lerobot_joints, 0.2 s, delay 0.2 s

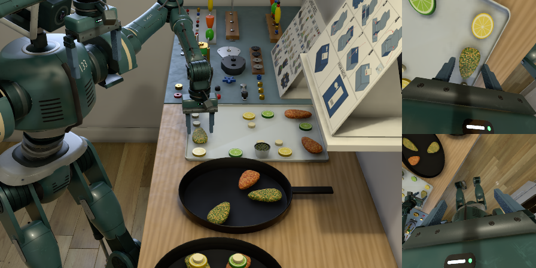R joints 158 15 -117 76 -27 105 -126, 346 -67 475, 0 0 -100, 0 -100 0, 110. L joints 45 107 -65 136 85 -68 -12, 250 397 46, 1 0 -100, -70 -71 -1, 61. Torso joints 393. Base. Camera 1280 -796 1014, -55 64 -53, 76 65 -1
{"right_j1.pos": 158.5, "right_j2.pos": 14.8, "right_j3.pos": -116.7, "right_j4.pos": 76.2, "right_j5.pos": -26.7, "right_j6.pos": 105.1, "right_j7.pos": -126.3, "right_grip.pos": 100, "left_j1.pos": 44.8, "left_j2.pos": 107.3, "left_j3.pos": -64.9, "left_j4.pos": 136.0, "left_j5.pos": 84.8, "left_j6.pos": -67.7, "left_j7.pos": -12.1, "left_grip.pos": 56, "t1.pos": 393.0, "forward.pos": 0.0, "left.pos": 0.0, "turn_left.pos": 0.0}

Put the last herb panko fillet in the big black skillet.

{"right_j1.pos": 158.5, "right_j2.pos": 14.8, "right_j3.pos": -116.7, "right_j4.pos": 76.2, "right_j5.pos": -26.8, "right_j6.pos": 105.1, "right_j7.pos": -126.3, "right_grip.pos": 100, "left_j1.pos": 43.0, "left_j2.pos": 106.0, "left_j3.pos": -67.0, "left_j4.pos": 135.0, "left_j5.pos": 81.8, "left_j6.pos": -65.2, "left_j7.pos": -12.6, "left_grip.pos": 56, "t1.pos": 393.0, "forward.pos": 0.0, "left.pos": 0.0, "turn_left.pos": 0.0}
